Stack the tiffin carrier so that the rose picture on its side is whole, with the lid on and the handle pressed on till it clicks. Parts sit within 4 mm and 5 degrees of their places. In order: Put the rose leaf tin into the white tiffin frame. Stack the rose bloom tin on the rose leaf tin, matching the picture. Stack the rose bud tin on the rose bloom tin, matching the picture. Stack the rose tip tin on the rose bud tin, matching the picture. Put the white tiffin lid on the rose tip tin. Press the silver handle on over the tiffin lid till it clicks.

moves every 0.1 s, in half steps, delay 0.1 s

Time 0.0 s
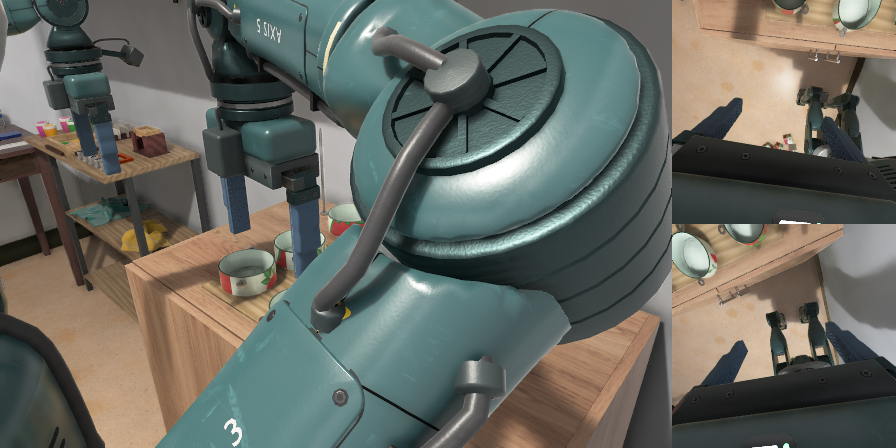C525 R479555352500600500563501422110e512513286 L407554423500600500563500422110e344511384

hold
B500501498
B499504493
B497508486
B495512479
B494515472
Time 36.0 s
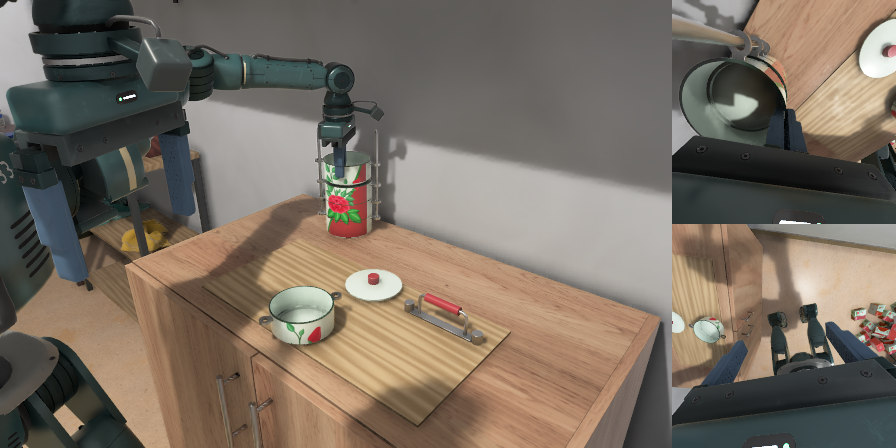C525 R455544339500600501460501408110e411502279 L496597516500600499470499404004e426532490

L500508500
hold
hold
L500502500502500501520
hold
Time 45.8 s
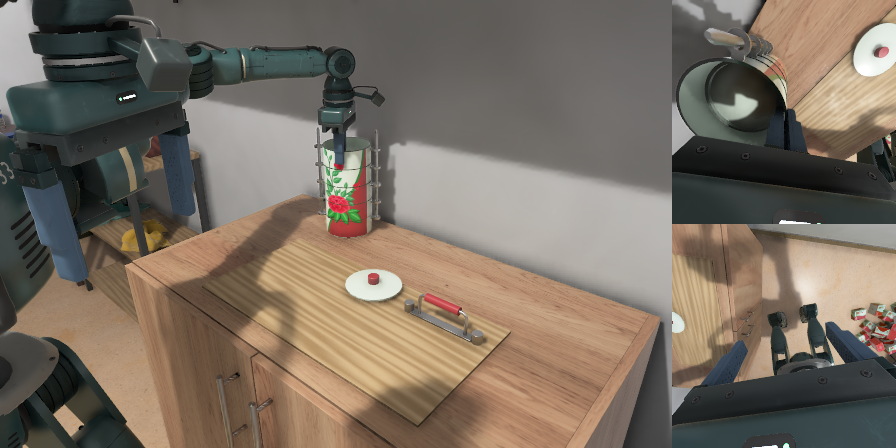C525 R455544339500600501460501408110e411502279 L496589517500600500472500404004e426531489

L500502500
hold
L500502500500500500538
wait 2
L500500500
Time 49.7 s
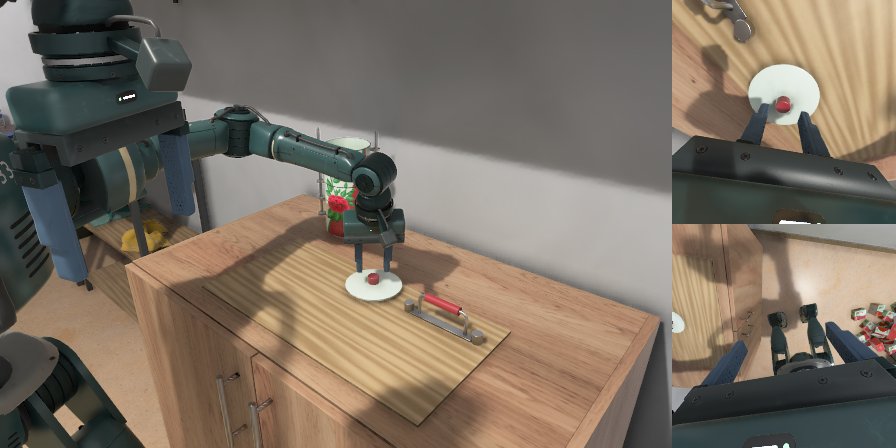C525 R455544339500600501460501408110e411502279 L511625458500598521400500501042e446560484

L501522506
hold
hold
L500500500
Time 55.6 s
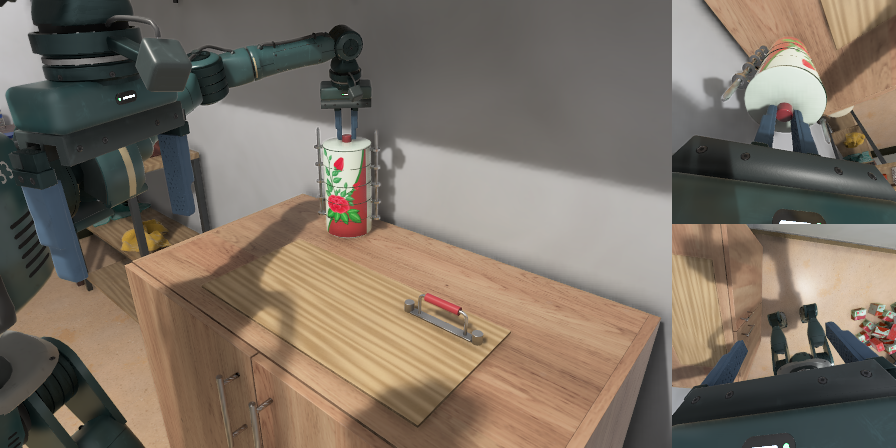C525 R455544339500600501460501408110e411502279 L500578530500598521400500500025e432534488

hold
hold
L500494500
L498486499
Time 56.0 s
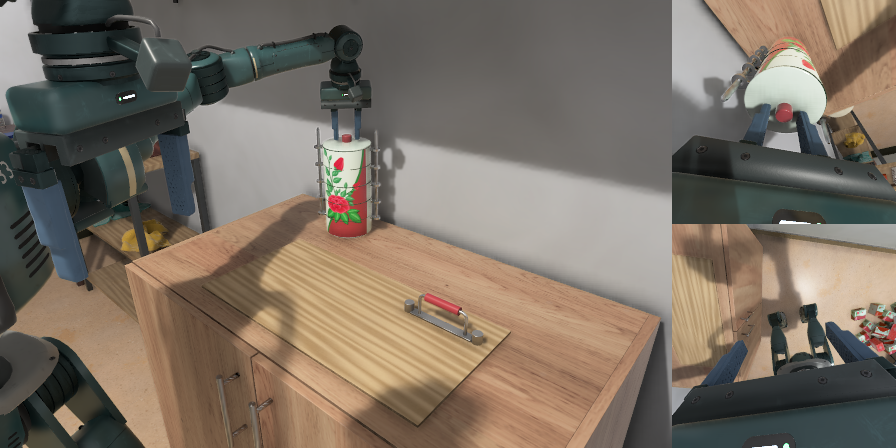C525 R455544339500600501460501408110e411502279 L500578530500598521400500500038e432534488

L500466497
L503448492
L513456465498494499500
L527478430497488498500
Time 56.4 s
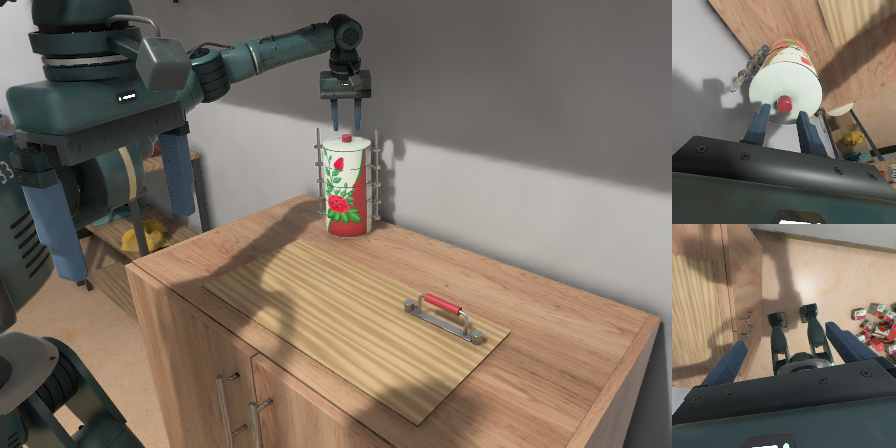C525 R455544339500600501460501408110e411502279 L500571530500598521400500500038e433533487

L534500411496486495500
L534516403495484494500
L534528403494482495500
L533534408494482495500
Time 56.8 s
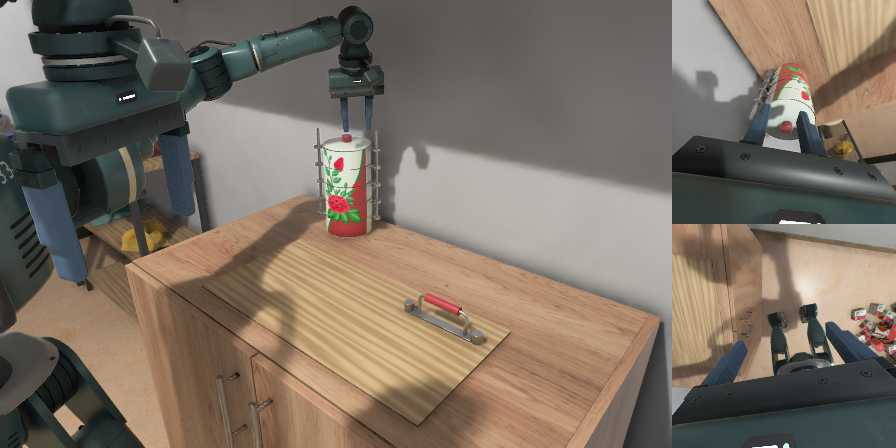C525 R455544339500600500460501408110e411502279 L506570512501598519401503490038e434533487

L535542409495480494500
L533544412496480492500e518514496
L533550412495480494500e522502491
L533550412495480494500
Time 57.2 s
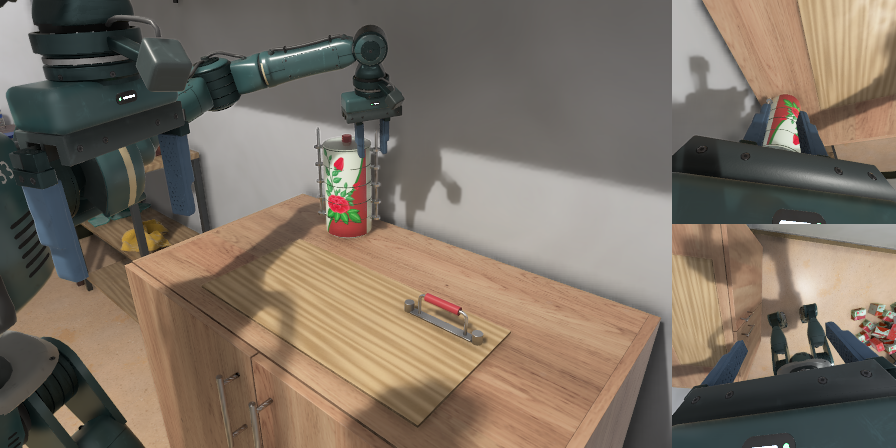C525 R455544339500600500460501408110e411502279 L513578492503599516403507475038e438537487

L534552413496480492500
L534552413496480492500
L534550413496480492500
L533550412496482492500
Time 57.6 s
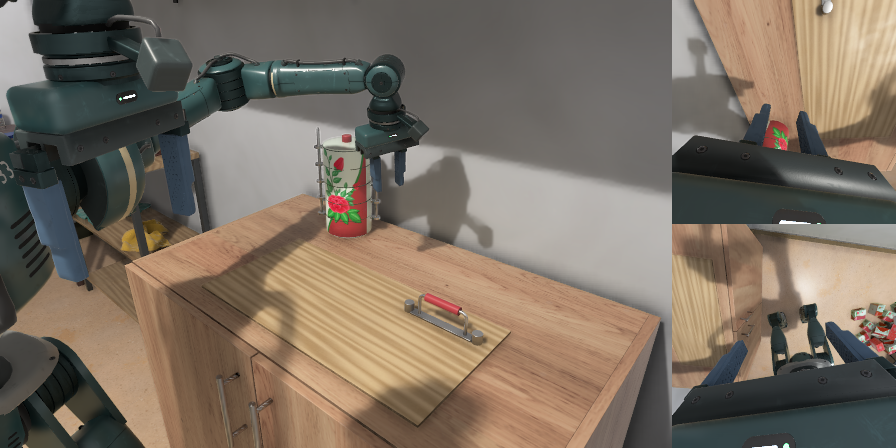C525 R455544339500600500460500408110e411502279 L520589474505599514409511460038e444536483

L533550412496482492500
L534552411497480490500
L534552413497480490500
L534550413499480492500
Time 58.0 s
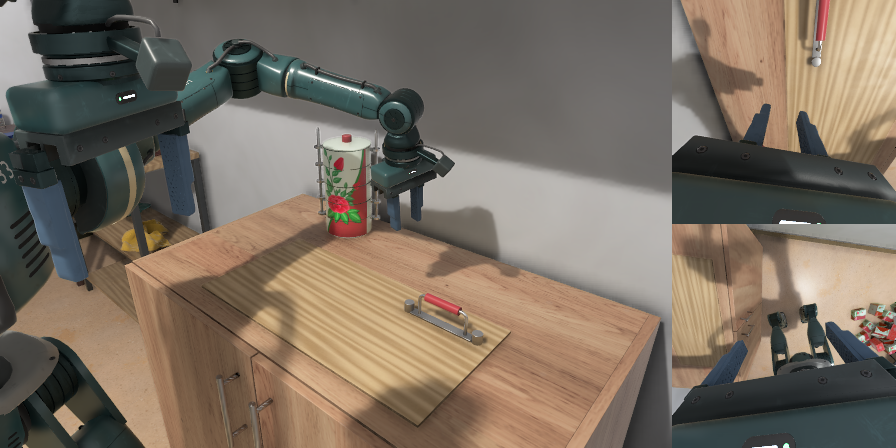C525 R455544339500600500460501408110e411502279 L527600455509599514417515447038e455528474

L533550412499480492500
L531550414497482490500
L527544426498484493500
L525536439499486494500
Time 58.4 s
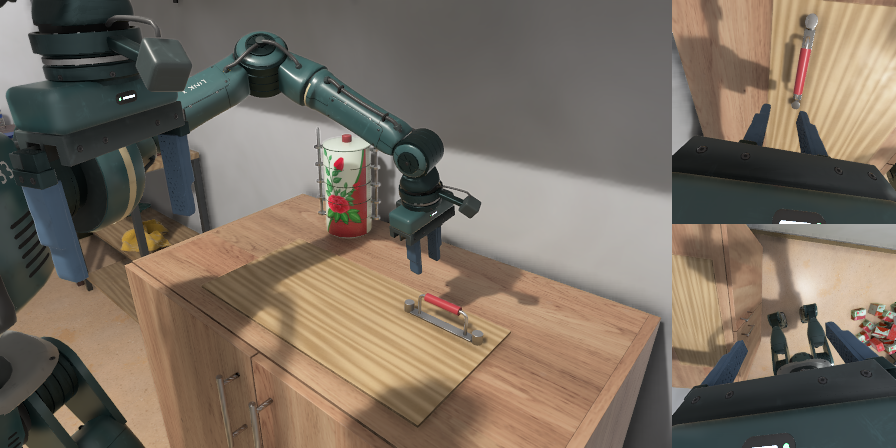C525 R455544339500600500460501408110e411502279 L533611436512598515427519435038e467526460

L518526456499490494500
L510516473498494496500
L505506486
hold
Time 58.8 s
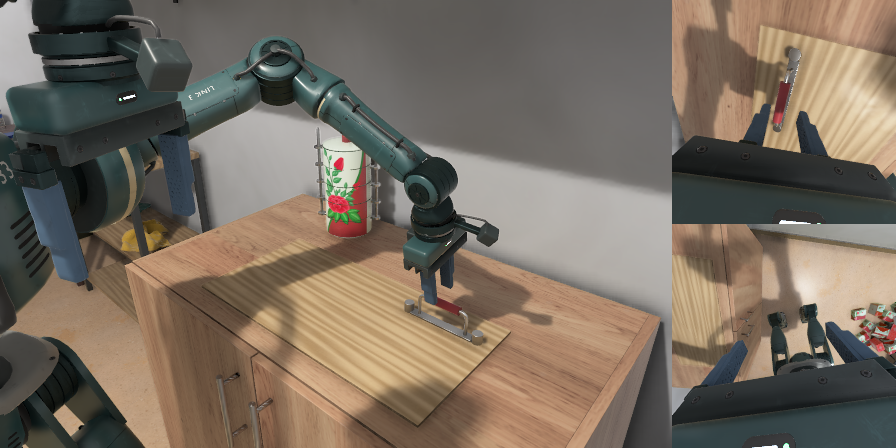C525 R455544339500600501460501408110e411502279 L537617426514598515433521429038e473527450

hold
hold
hold
L502504507
L504510511
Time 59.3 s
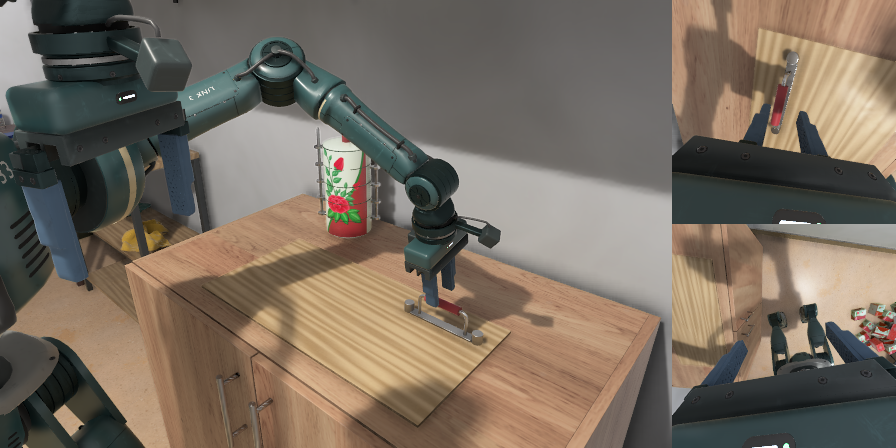C525 R455544339500600501460501408110e411502279 L537617425514598515433521429038e473527450

L508522513500498500500
L509534512
L507540510
L505538506
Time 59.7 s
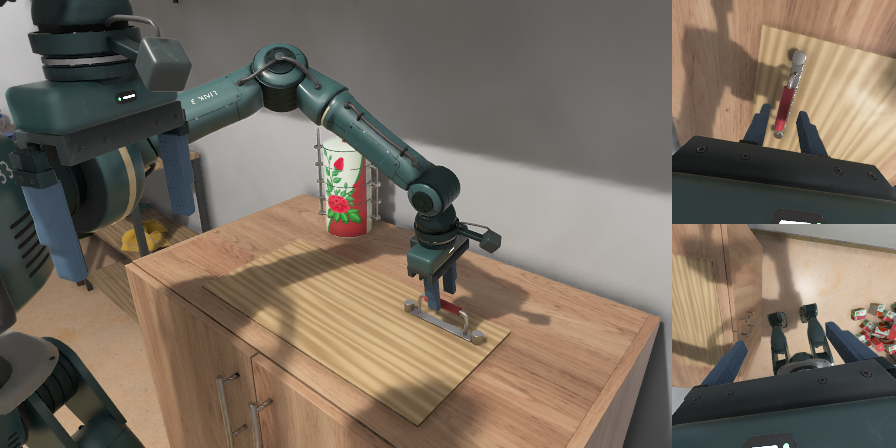C525 R455544339500600501460501408110e411502279 L539621428514598515434521428038e474530450

L504528505
L503518502
L502510501
hold
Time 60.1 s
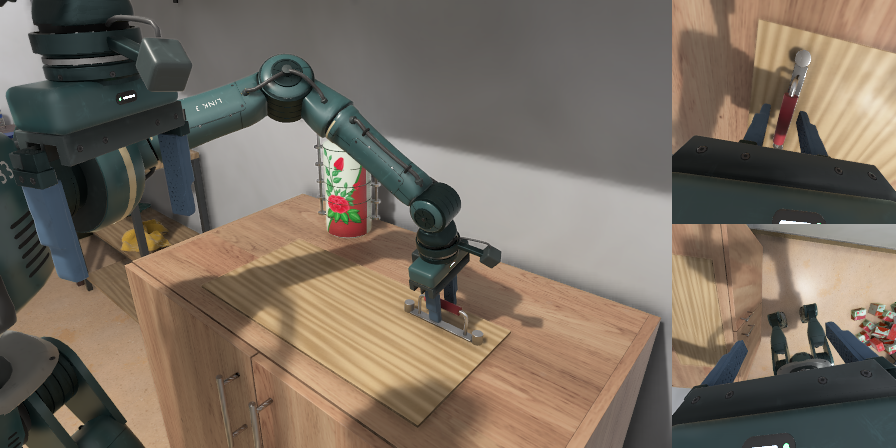C525 R455544339500600501460501408110e411502279 L540628429514598515434521428038e476534448

hold
hold
L499500502500500500462
hold
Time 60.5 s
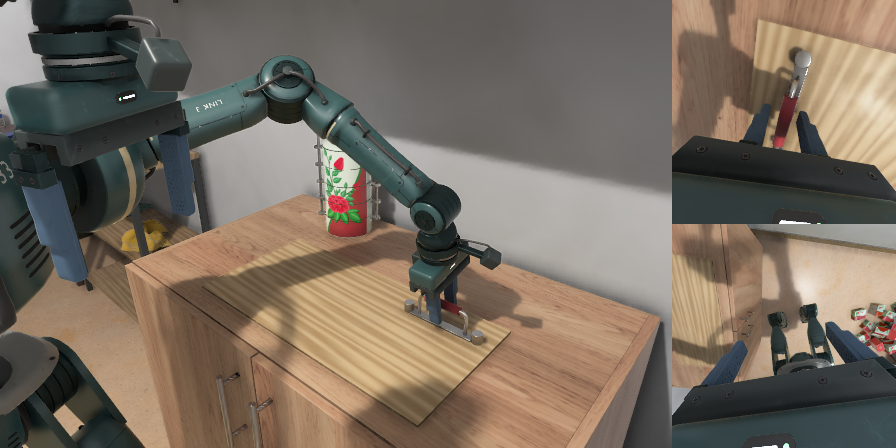C525 R455544339500600501460501408110e411502279 L540628429514598515434521428037e476534448

hold
hold
hold
hold
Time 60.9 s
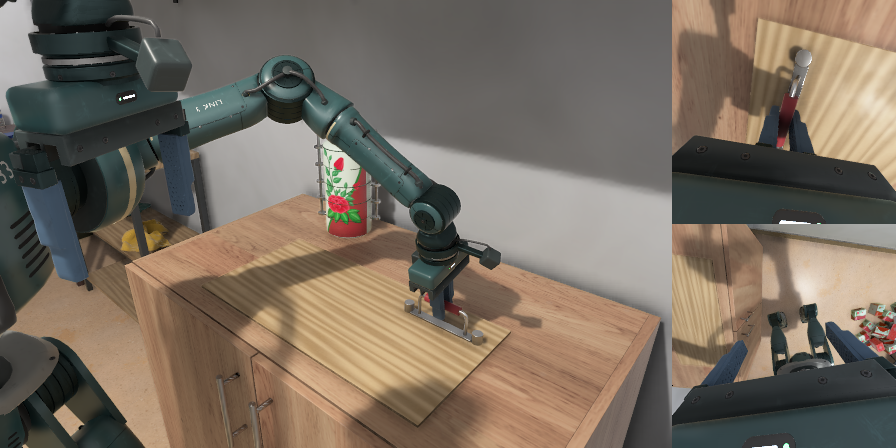C525 R455544339500600501460501408110e411502279 L540628429514598515434521428015e476534448

L500494500
L500484500
L498468506
L497450515500498500500
L489436532500496500500
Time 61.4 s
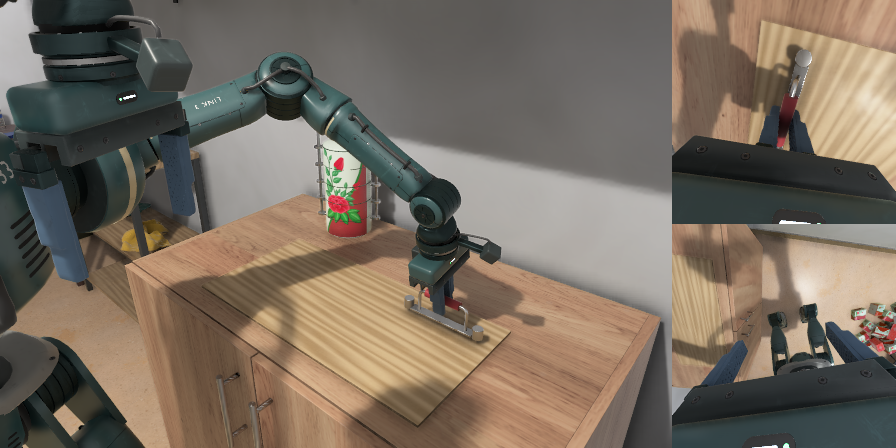C525 R455544339500600501460501408110e411502279 L540625430514598515434521428015e475532450

L480432555502492501500
L473434574502490501500
L471438583500488500500
L469444586500488500500
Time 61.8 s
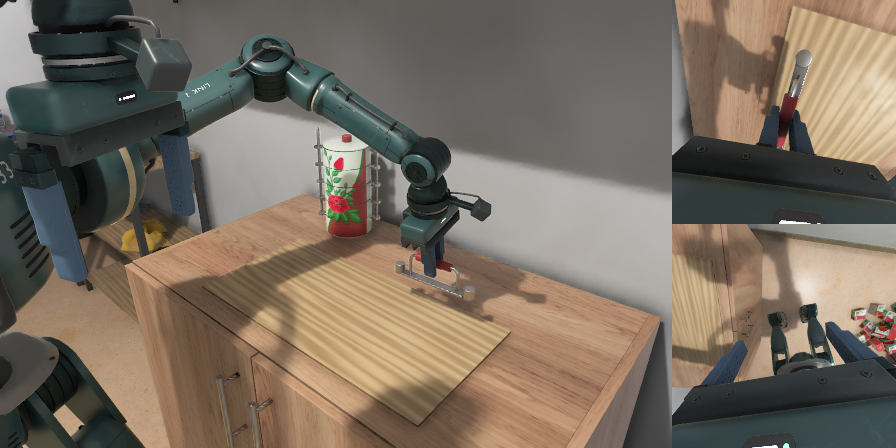C525 R455544339500600501460501408110e411502279 L536611441513598516437521425015e467527460

L467444588502488501500e443498557
L467444588502488501500
L467442588503488500500
L467444588503488500500
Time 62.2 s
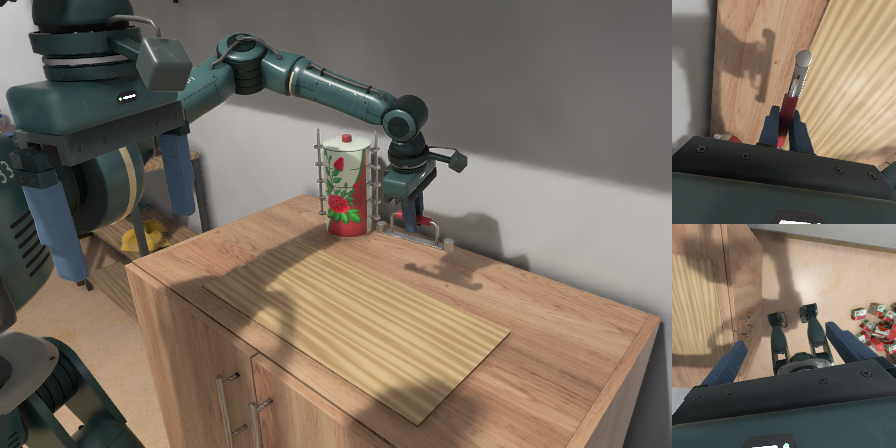C525 R455544339500600501460501408110e411502279 L529599459512598516444520420015e454527474

L467444588502488501500
L467444588502488501500e457520531
L466442589502488501500e461508523
L466442589502486501500e462490514
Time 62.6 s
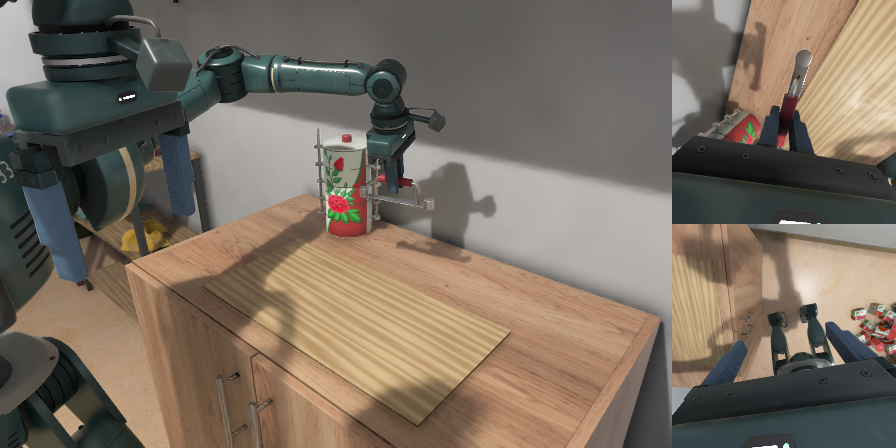C525 R455544339500600501460501408110e411502279 L522587477511598517451521415015e443533483

L465442588502486501500e467476508
L466442587502488501500e468472503
L466442587501488498500
L466446589503488500500
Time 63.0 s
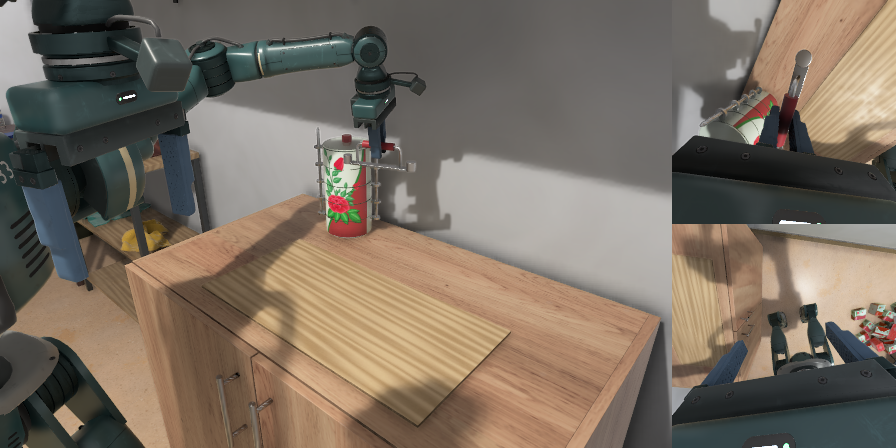C525 R455544339500600501460501408110e411502279 L515575496509598518459520411015e436529486

L466450589502488501500
L466456589502488501500
L465462591501488498500
L467472585501488498500
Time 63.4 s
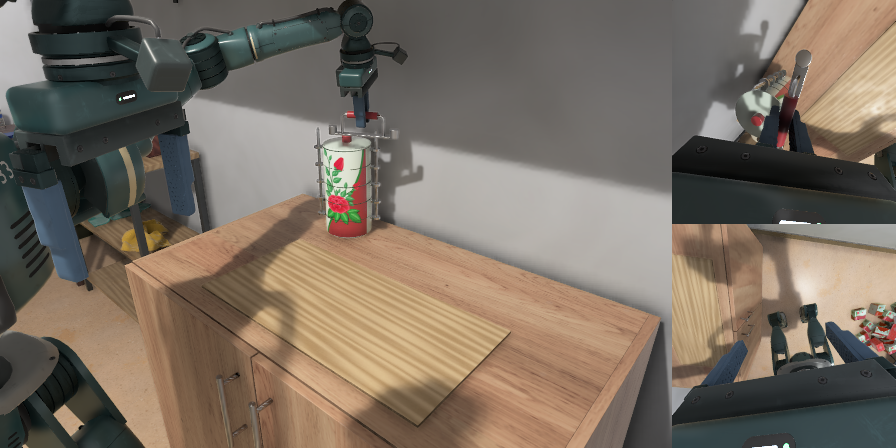C525 R455544339500600501460501408110e411502279 L508565515507598519467520408015e433526485

L471482573502490501500
L478492556502492501500
L487498538
L492498521
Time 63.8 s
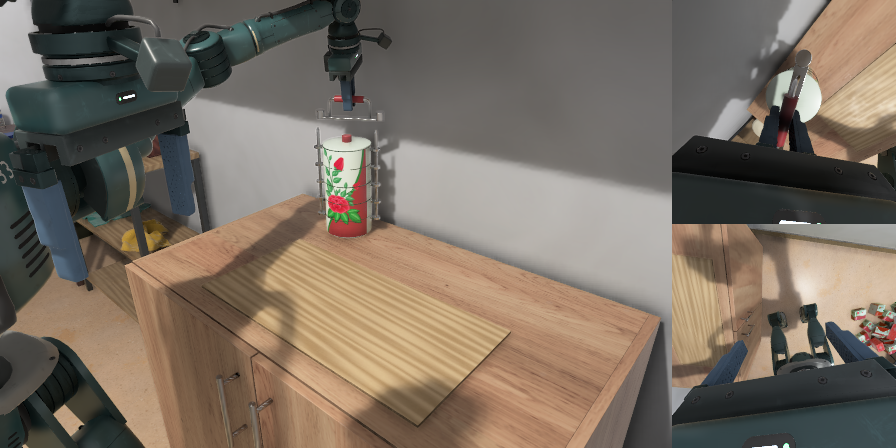C525 R455544339500600501460501408110e411502279 L502561531506598520474520406015e436526484

hold
hold
hold
hold
L498506493500498500500
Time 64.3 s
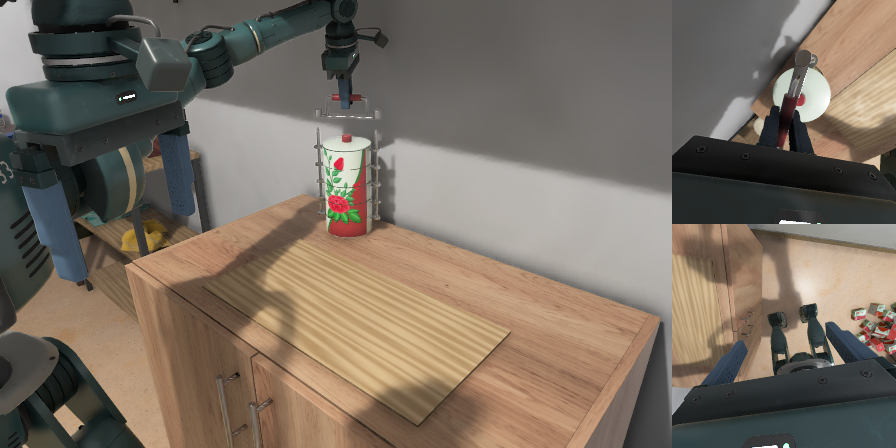C525 R455544339500600501460501408110e411502279 L500561534505598520474521406015e436526484

L496512485
L496522485
L497526490
L498526496
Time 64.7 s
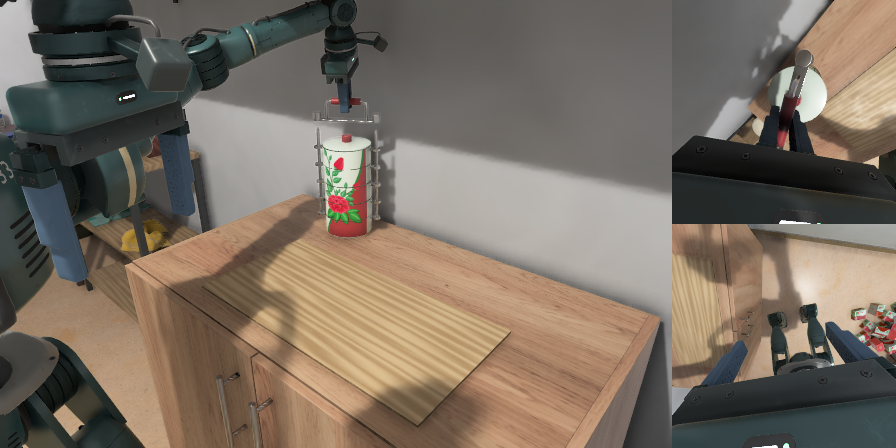C525 R455544339500600501460501408110e411502279 L500563532505598520475521406015e433528486

L498522499
L500518500
L500518500
L499518502
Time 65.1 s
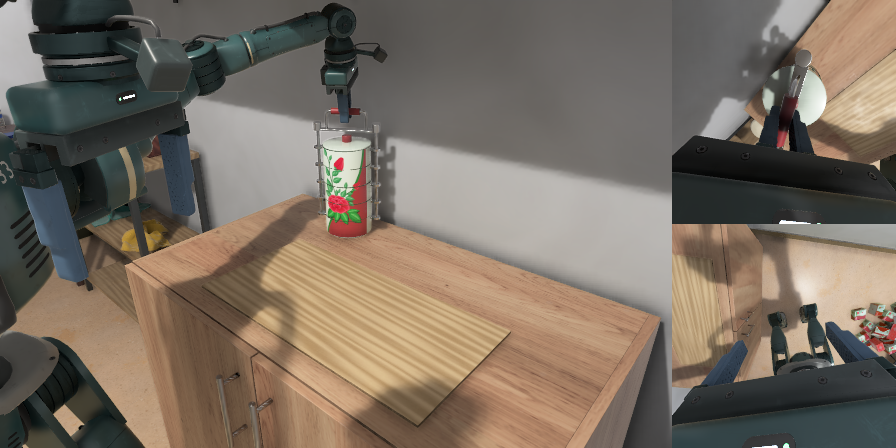C525 R455544339500600501460501408110e411502279 L500568531506598520475521405015e431530487

L499516502
L499512502
hold
hold
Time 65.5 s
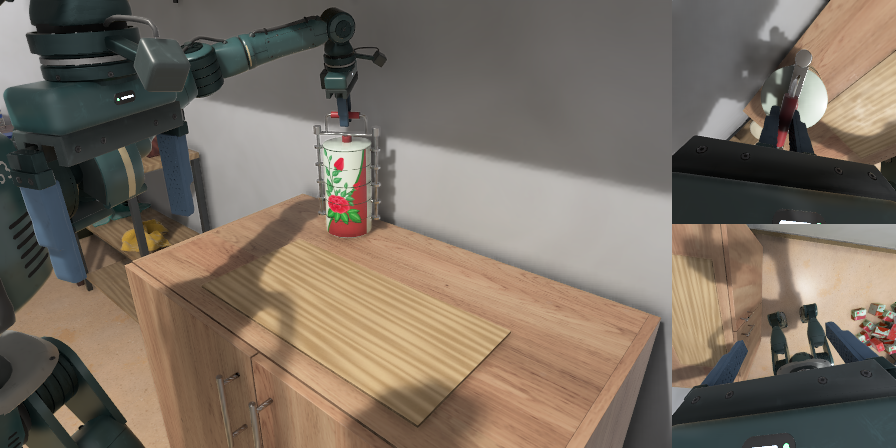C525 R454544338500600501460501408110e411502279 L500570531506598520475521405015e430531488

L499518502
L500522503e497498500
L502528504
L502534504
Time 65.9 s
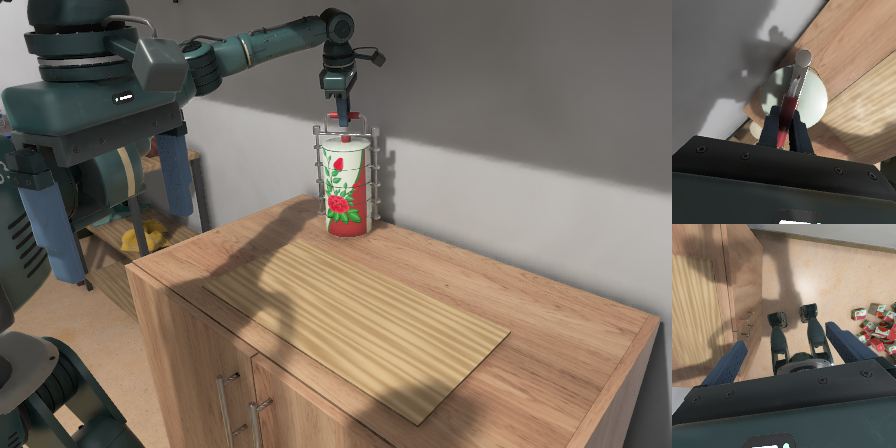C525 R454544338500600501460501408110e411502279 L499570531506598520475521405015e430530488

hold
L503536502
L505536504
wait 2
L505530504
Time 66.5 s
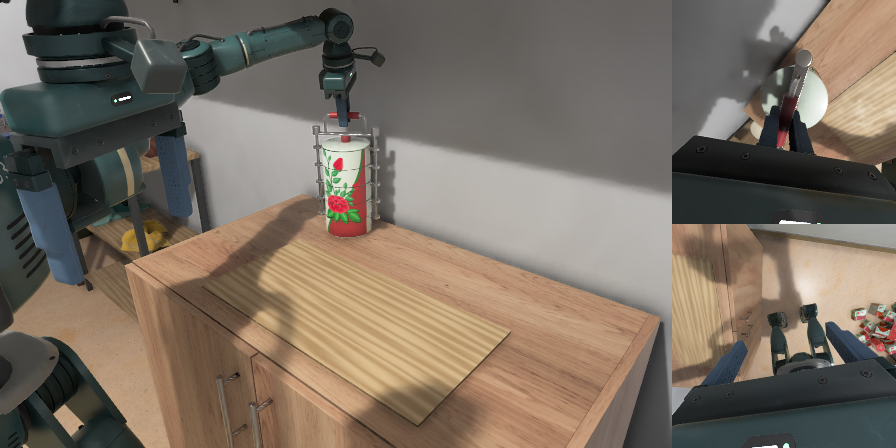C525 R454544338500600501460501408110e411502279 L499570531507598521475522406015e429530488

L505524504
L503516502
L502508501
L502502501
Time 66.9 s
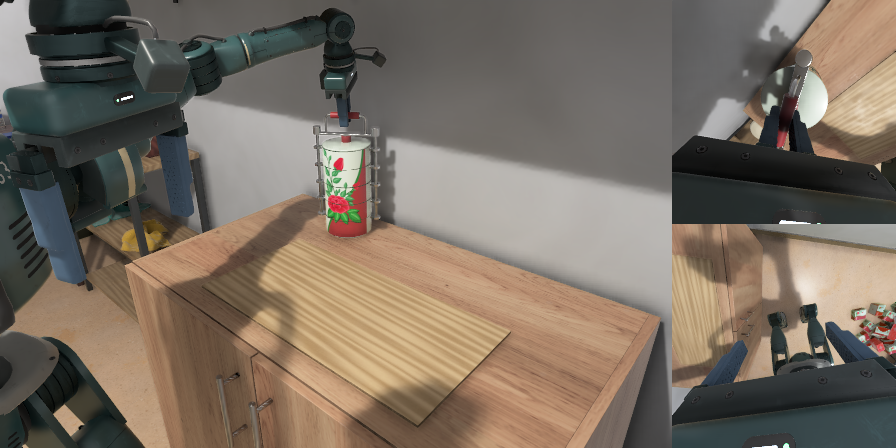C525 R454544338500600501460501408110e411502279 L500570531506598520475521406015e430530488

L502496501
hold
L497494500
hold
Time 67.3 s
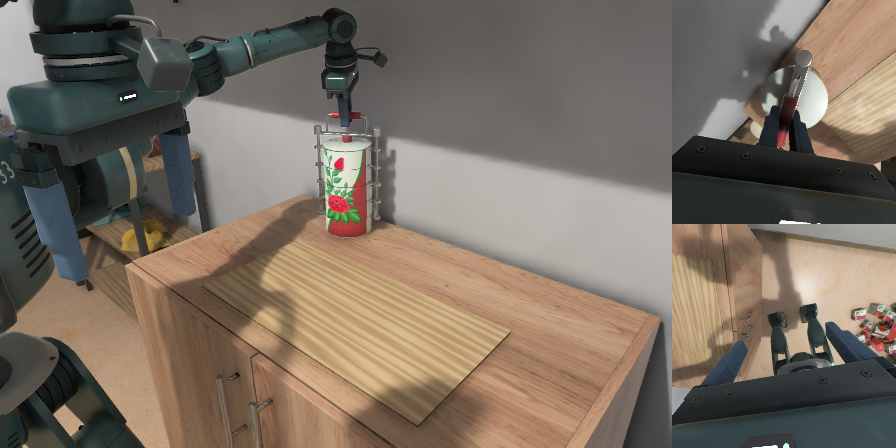C525 R455544339500600500460501408110e411502279 L500570531505598520475521406015e431530488

hold
L500498500
hold
hold
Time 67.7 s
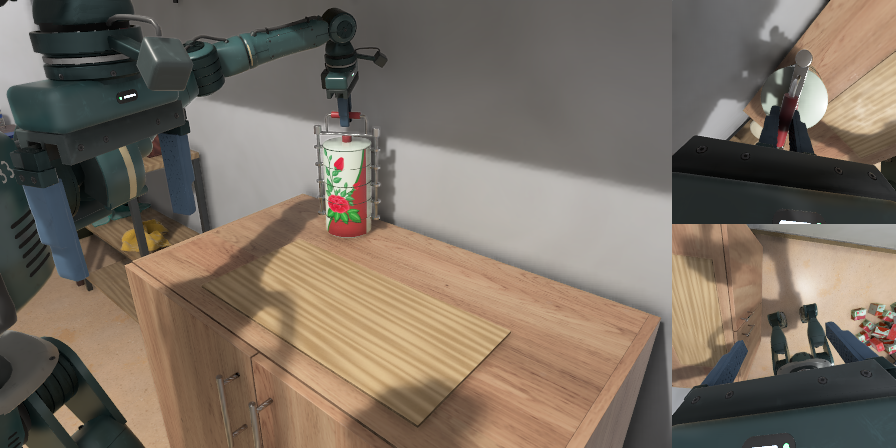C525 R455544339500600500460501408110e411502279 L500570531505598520475521405015e431530488

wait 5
L500500500500500500522
hold
hold
hold
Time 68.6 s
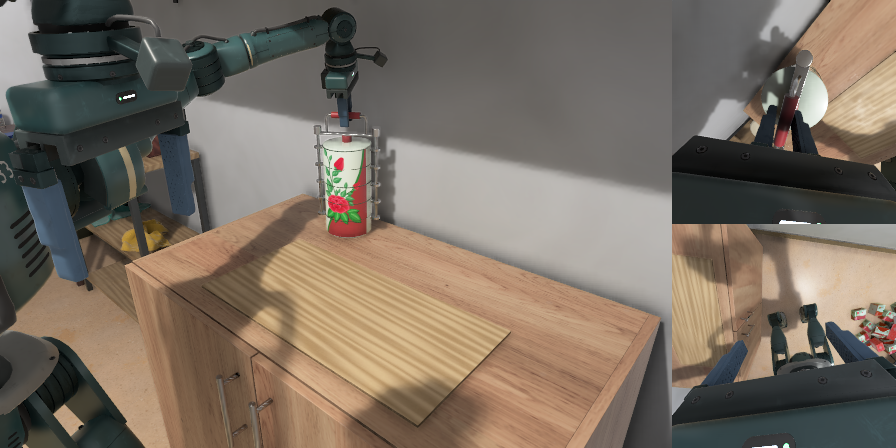C525 R455544339500600501460501408110e411502279 L500570531506598520475521405026e431530488

hold
hold
L498498499
L498488496
L499476494
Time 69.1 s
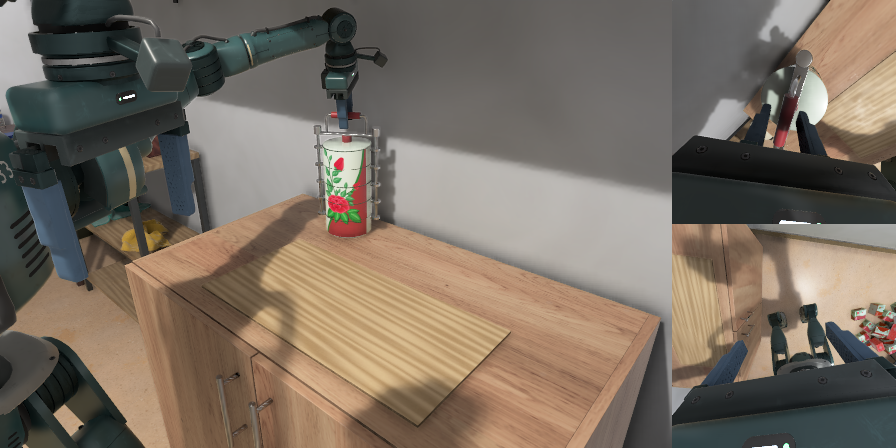C525 R455544339500600501460501408110e411502279 L500570531505598520475521406037e431530488

L497462490
L496454482
L490460460
L485474439
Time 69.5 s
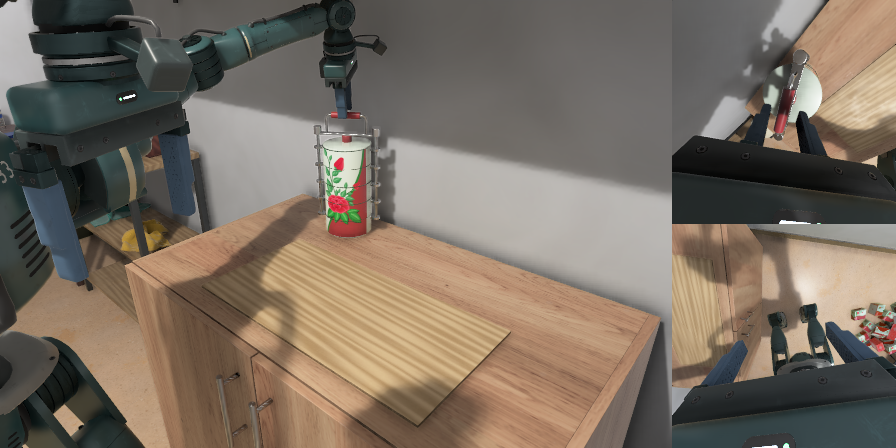C525 R455544339500600501460501408110e411502279 L499562529505598520475521405037e431527487

L482484427
L480492423
L481496431e464484501
L486496442
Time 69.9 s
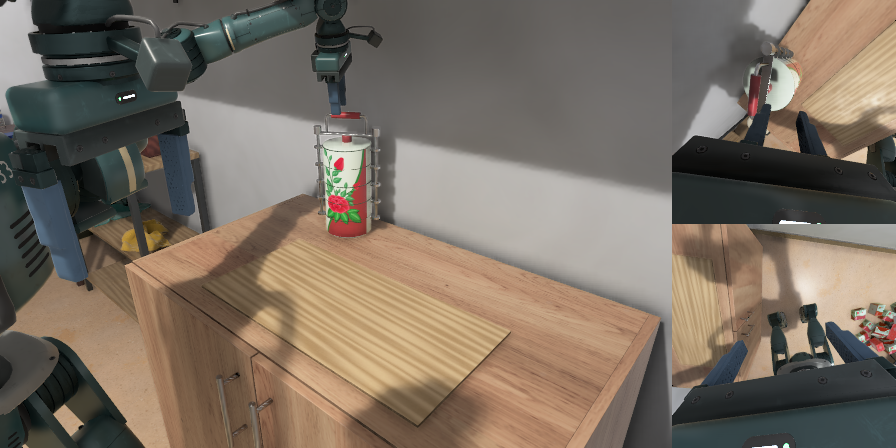C525 R455544339500600501460501408110e411502279 L495558514506598521475522406037e422524488

L491496458
L493498475
hold
L500500497
